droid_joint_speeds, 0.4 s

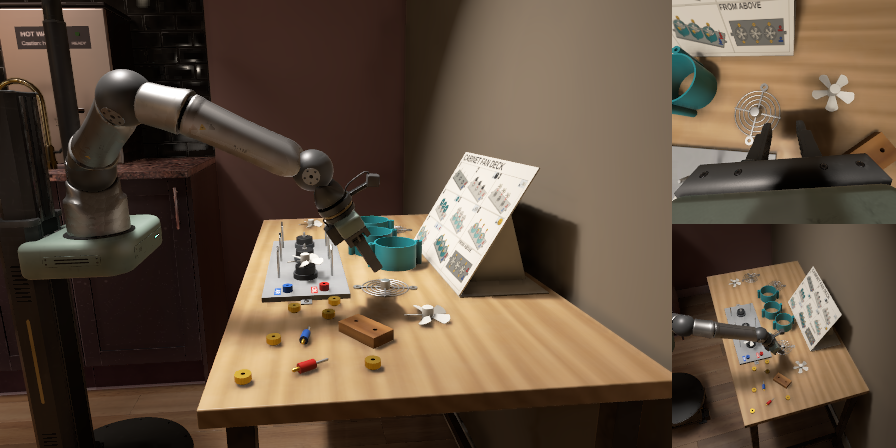R joints 59 63 52 77 -39 34 -16, 691 -294 87, 51 11 -85, 13 -99 -5, 34. Torso joints 531. Camera 559 -1179 374, 7 97 -23, 100 -7 -2

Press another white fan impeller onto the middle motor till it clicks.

[-0.52, 0.38, -0.30, -1.17, 0.04, 0.42, 0.22, 0.69, 0.000]
